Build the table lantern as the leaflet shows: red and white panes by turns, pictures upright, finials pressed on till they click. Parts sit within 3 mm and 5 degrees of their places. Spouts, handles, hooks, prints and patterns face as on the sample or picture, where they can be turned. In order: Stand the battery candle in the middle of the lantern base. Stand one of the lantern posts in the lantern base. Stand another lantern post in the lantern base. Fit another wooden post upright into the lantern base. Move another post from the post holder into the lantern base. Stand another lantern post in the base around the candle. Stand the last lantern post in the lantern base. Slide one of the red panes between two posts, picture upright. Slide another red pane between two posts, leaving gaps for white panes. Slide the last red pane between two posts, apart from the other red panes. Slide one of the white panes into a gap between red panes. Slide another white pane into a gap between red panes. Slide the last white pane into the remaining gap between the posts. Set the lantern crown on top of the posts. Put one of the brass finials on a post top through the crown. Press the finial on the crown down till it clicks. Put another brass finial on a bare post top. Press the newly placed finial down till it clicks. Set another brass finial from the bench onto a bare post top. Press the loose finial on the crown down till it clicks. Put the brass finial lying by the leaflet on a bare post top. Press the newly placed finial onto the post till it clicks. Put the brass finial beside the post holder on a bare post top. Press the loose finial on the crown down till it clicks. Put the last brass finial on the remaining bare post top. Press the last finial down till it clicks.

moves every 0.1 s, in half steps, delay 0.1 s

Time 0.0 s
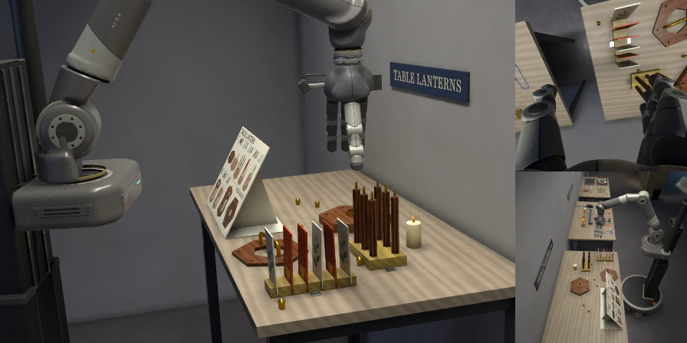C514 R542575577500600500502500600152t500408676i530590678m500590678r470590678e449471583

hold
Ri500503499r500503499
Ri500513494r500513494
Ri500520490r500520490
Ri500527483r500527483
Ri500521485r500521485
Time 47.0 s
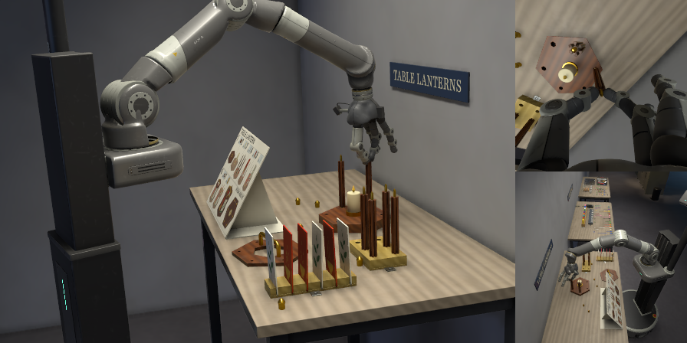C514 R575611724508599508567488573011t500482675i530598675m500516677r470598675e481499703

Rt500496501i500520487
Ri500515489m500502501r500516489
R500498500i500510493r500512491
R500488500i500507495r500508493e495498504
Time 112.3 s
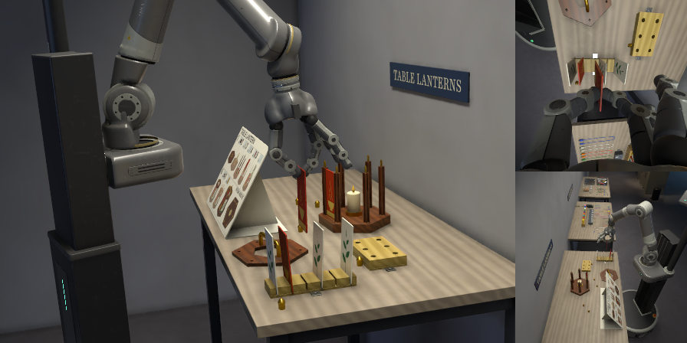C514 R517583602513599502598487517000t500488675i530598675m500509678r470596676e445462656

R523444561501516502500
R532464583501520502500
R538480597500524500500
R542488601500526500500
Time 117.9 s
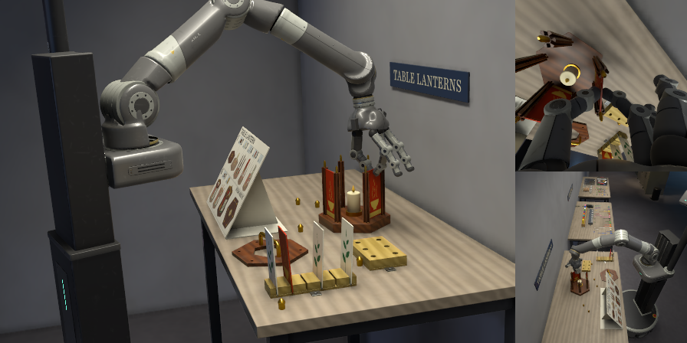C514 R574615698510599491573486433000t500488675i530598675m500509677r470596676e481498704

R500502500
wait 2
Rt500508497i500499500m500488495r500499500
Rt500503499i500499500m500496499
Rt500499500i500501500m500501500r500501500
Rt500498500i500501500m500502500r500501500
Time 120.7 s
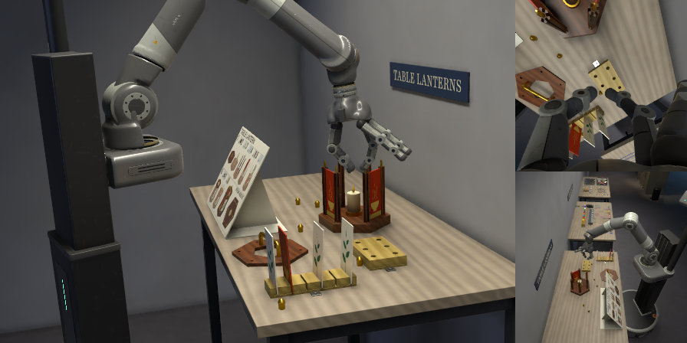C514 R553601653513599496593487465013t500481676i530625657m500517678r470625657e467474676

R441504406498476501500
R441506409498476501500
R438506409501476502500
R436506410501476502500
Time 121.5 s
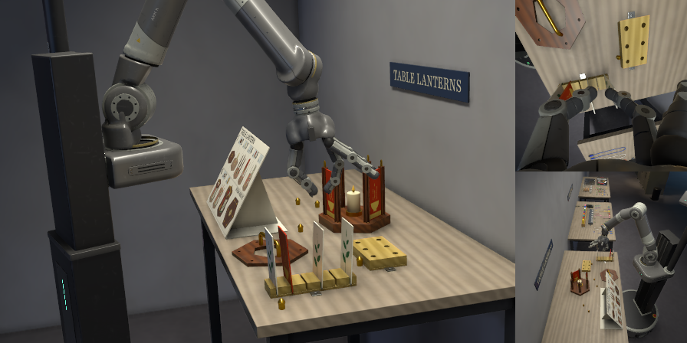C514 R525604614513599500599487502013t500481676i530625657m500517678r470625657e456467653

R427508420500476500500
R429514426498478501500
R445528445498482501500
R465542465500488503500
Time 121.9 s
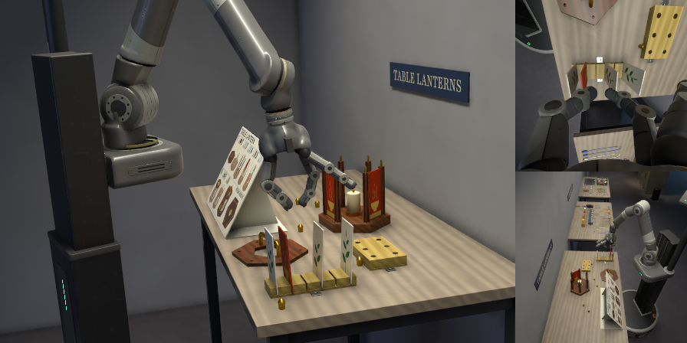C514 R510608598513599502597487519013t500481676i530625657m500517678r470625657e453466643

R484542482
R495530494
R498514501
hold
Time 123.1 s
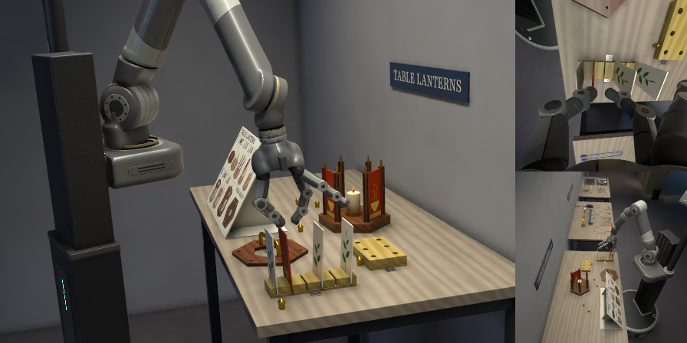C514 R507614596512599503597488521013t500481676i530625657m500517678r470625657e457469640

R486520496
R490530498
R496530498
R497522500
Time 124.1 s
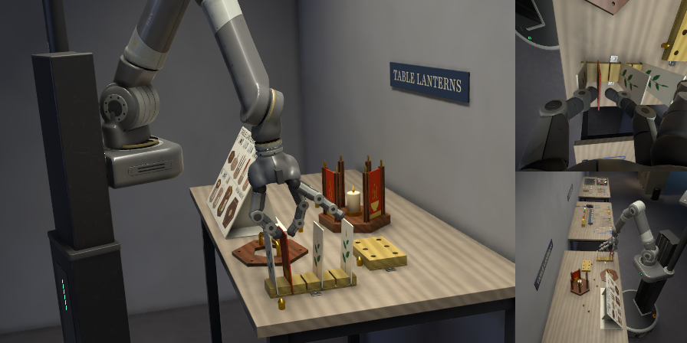C514 R505621595512599502597488521011t500483675i530625657m500517678r470625657e460471636

Rt500503501m500495500
Rt500504500m500495500
Rt500505500m500495500
Rt500505500m500495500
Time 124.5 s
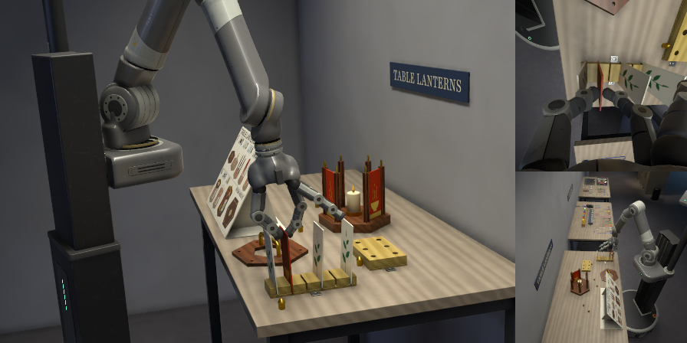C514 R505621595512599503597488521001t500487676i530625657m500511678r470625657e460471636

Rt500502499i500499501m500496498r500499501
Rt500505497i500495504m500489494r500494505
Rt500509495i500493506m500483491r500493506
Rt500510495i500493506m500483492r500492506
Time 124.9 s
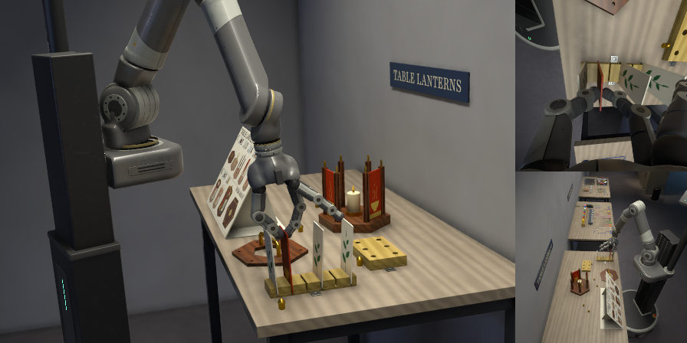C514 R505621595512599503597488521000t500488675i530621660m500509678r470620661e460471636

R500498500t500511495i500492506r500492506
R500488500i500492506r500492506
R500474500t500510496i500492506r500492505
R500452503i500492505r500492505
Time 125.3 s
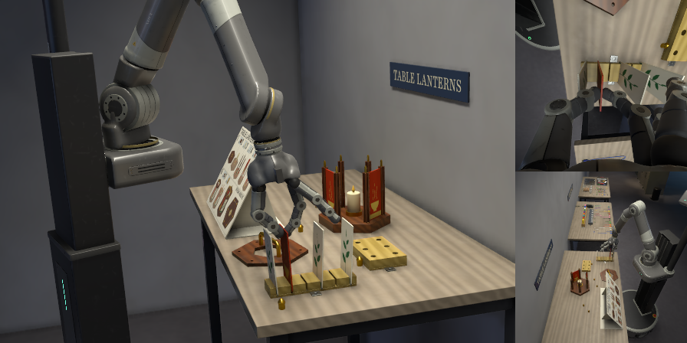C514 R505619595512599503597488521000t500489675i530612668m500509678r470611668e458470637

R502434509500498500500i500492505r500492505
R508426528500492500500r500492505
R514430551500488500500i500494503r500492504
R518444574500484500500r500493503
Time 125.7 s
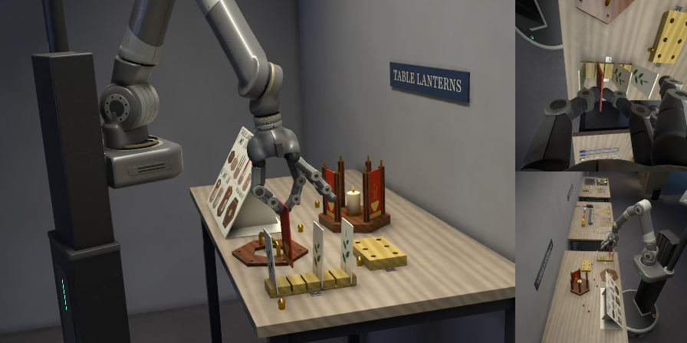C514 R507604601512599503596487526000t500489675i530603673m500509678r470601674e448464646

R524456590501480502500
R529462599501478502500i500496502r500496502
R530466600500478500500
R532466602500476500500
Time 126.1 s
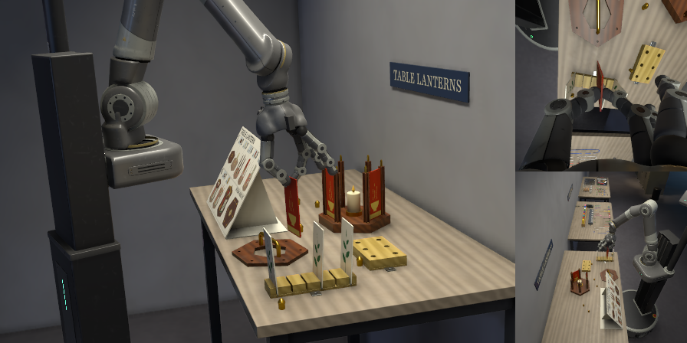C514 R513595622512599504590488541000t500489675i530598675m500509678r470595676e439460653

R532466602501476502500i500497501
R535466599501476502500
R538466599503476500500
R538466599502478499500
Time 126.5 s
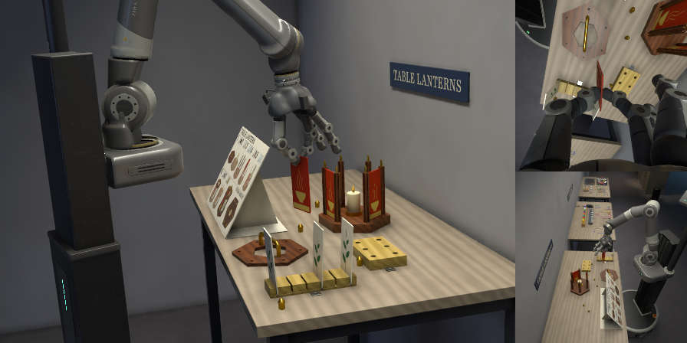C514 R520587645510599507581488557000t500489675i530595676m500509678r470594676e436459657

R538466599500478500500
R542466598500476500500
R545466596502476499500
R545466596503476500500
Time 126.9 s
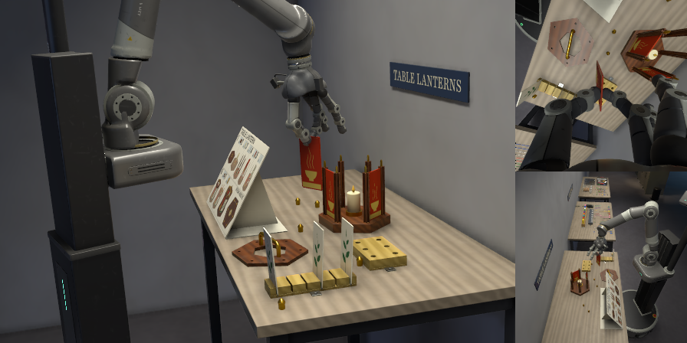C514 R529580666509599508570488570000t500489675i530595676m500509678r470594677e438460661

R545466596501476502500
R549466595500476500500
R549466595502478499500
R549466592502478499500
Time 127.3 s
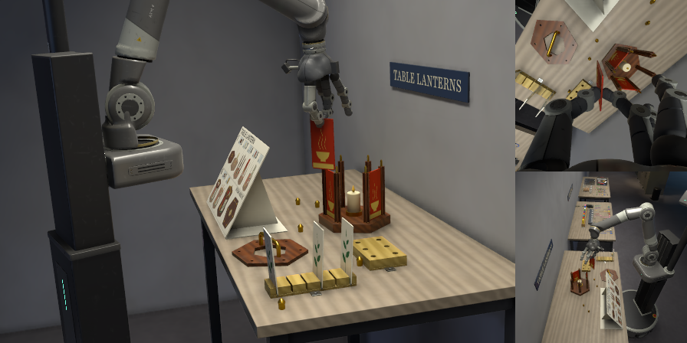C514 R540572688507599509556489582000t500489675i530595676m500509678r470594677e446462666

R551466591502476499500
R555466592502476499500
R557466591502476499500
R558468590500478500500
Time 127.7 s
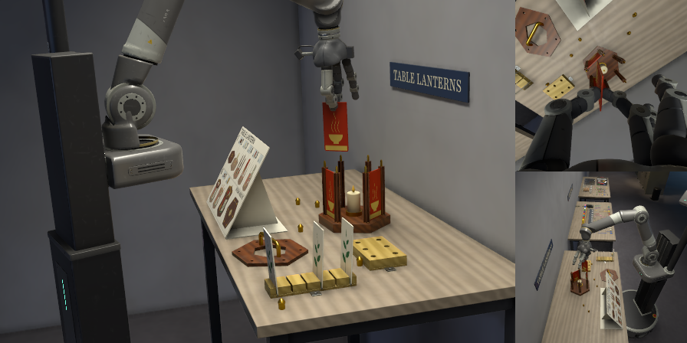C514 R552564708505599511540488591000t500489675i530595676m500509678r470594677e458468672

R558472587500478500500
R556488581502478499500
R549510573502480499500
R536536551502486499500
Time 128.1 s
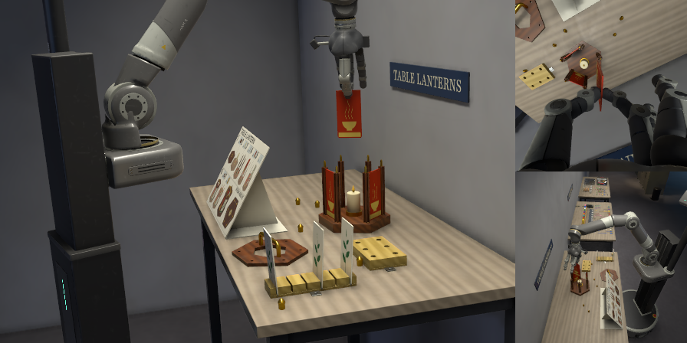C514 R564562726502599511525489596000t500489675i530595676m500509678r470594677e472478680

R520556530
R509550511502498499500
R501532502
R499514498
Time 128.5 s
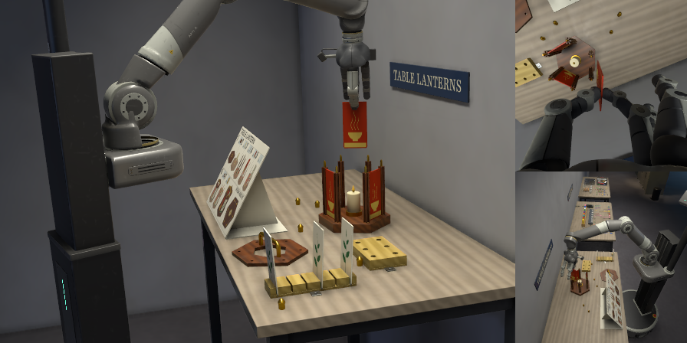C514 R566572730502599511522489597000t500489675i530595676m500509678r470594677e477483683

R499504498500500497500
hold
hold
hold
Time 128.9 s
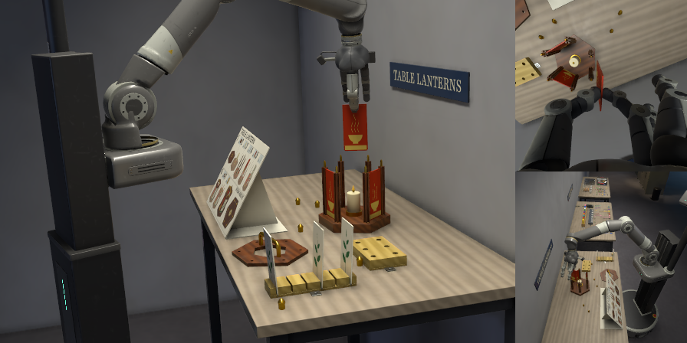C514 R566572730503599511522488597000t500489675i530595676m500509678r470594677e476482682

hold
hold
hold
hold
R494502490
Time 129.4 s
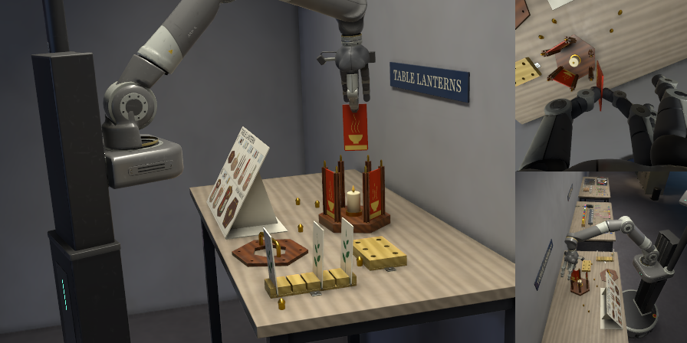C514 R566572730503599511522488597000t500489675i530595676m500509678r470594677e476482682

R489506481
R489514478
R491522484
R496528493
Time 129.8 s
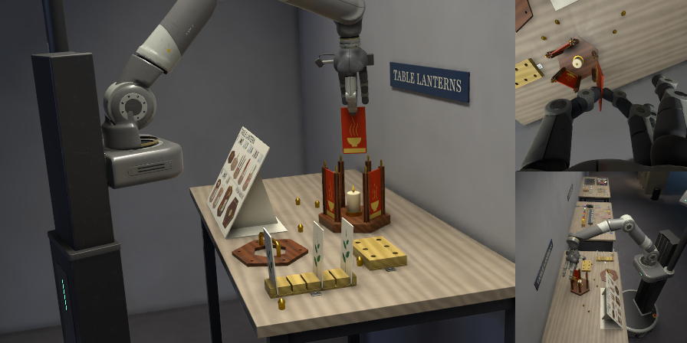C514 R564576726503599512522488597000t500489675i530595676m500509678r470594677e475480680

R499526498
R500520500
R500514500
R500514500
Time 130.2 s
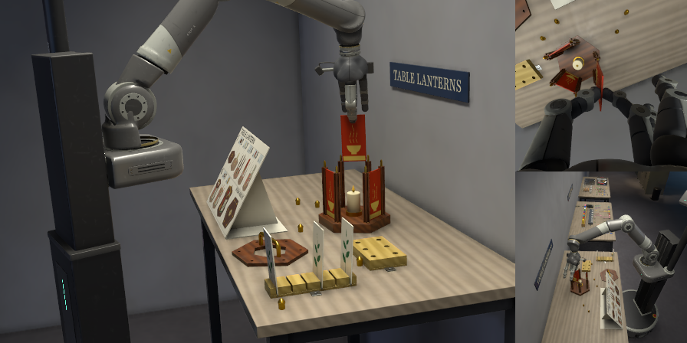C514 R564580726503599511522488597000t500489675i530595676m500509678r470594677e476481681

R500514500
R500510500
hold
hold
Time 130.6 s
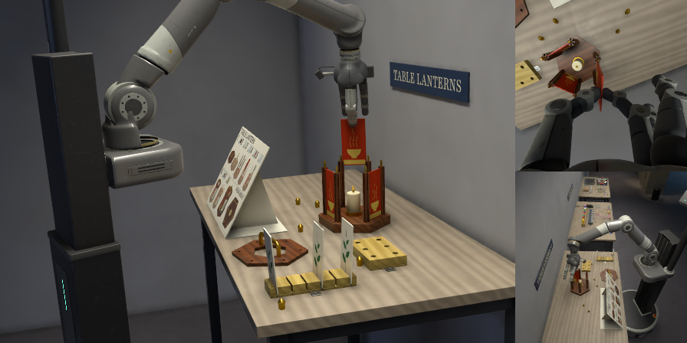C514 R564583726503599511522488597000t500489675i530595676m500509678r470594677e476482681

hold
R500510500
R501524502498500501500
R503542503
R503558503497500503500
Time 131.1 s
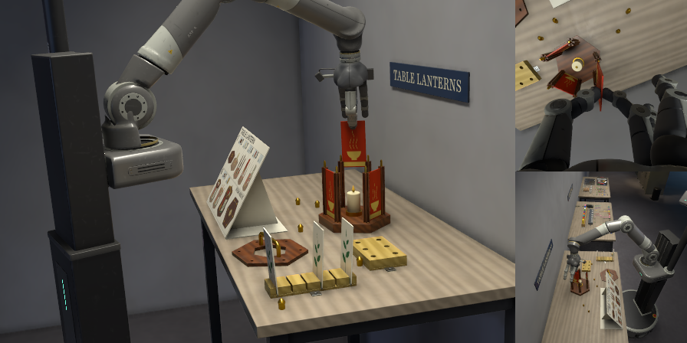C514 R564586726503599511522489597000t500489675i530595676m500509678r470594677e478484682

R501568502e518522518
R501572502e519522516
R498576501
R499576498
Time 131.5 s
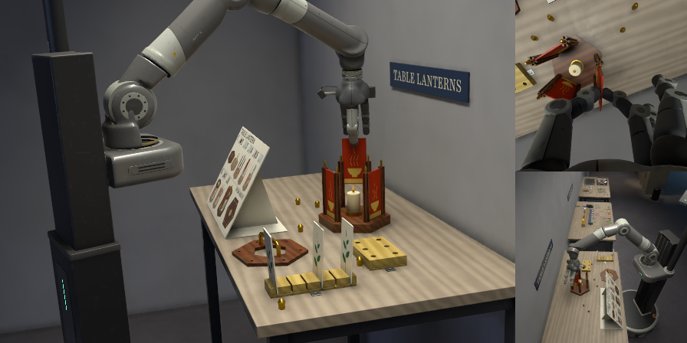C514 R565601727501600509522491597000t500489675i530595676m500509678r470594677e483490685

R499562498
R500544500
R500528500
R499518498
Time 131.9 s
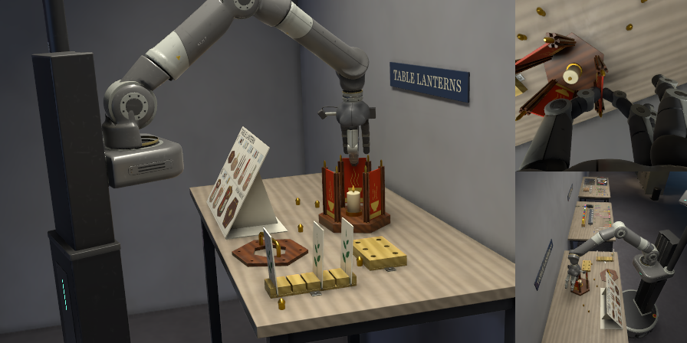C514 R565614727501600509522490597000t500489675i530595676m500509678r470594677e487494686

hold
hold
R500498500
R500500500
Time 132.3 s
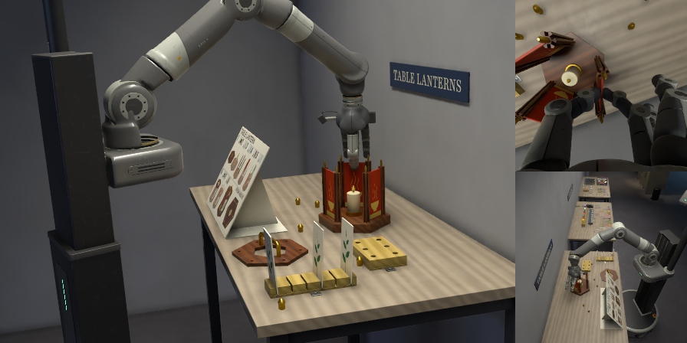C514 R565616726502600510522490597000t500489675i530595676m500509678r470594677e487494686

Rt500508496m500488495
Rt500503499m500496499
Rt500499500m500501500
Rt500498500m500502500
Rt500497500m500503499
Rt500496500m500504500
Rt500495500i500514492m500505500r500515492
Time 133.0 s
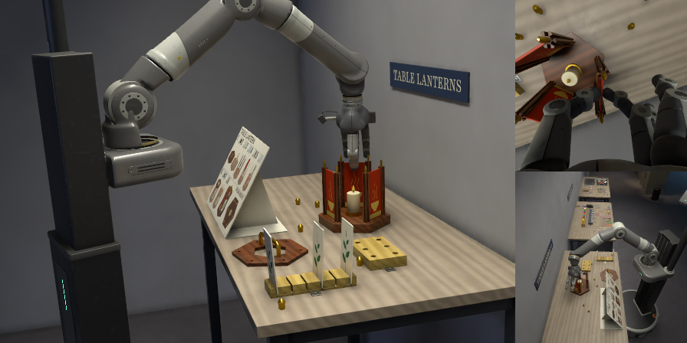C514 R565616726502600510522490597003t500486675i530595676m500512678r470594677e487494686

Ri500520489r500517491
Rt500497500i500520488r500517490
Ri500515490r500516489
R500498500i500510492r500513490
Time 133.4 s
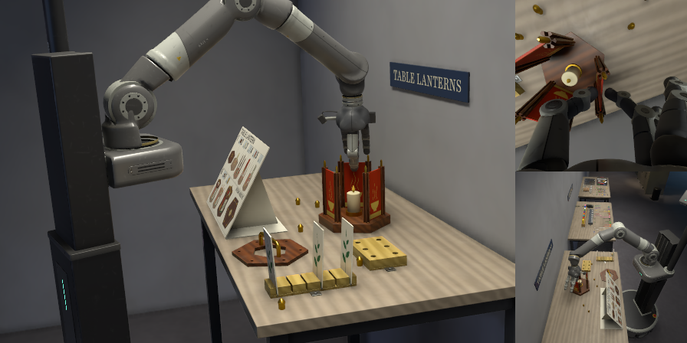C514 R565616726502600510522490597012t500482676i530615665m500517678r470612667e487494686

R500488500i500507494r500509492
R500476500r500505496
R499458496
R498448486500504500500i500501499
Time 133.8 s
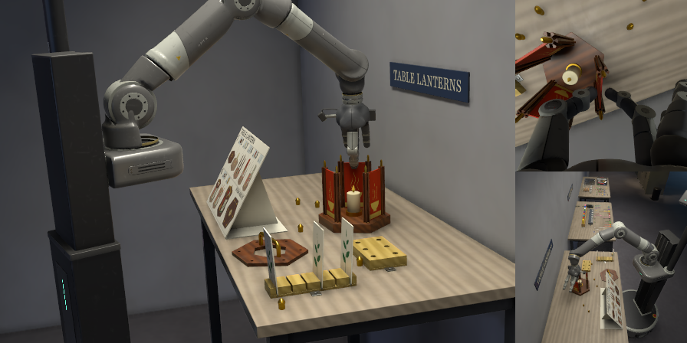C514 R564612726502600510522490597012t500481676i530624658m500517678r470624657e485492685

R492452457500512500500
R484468429500518500500
R480482409500524500500
R478494398500528500500
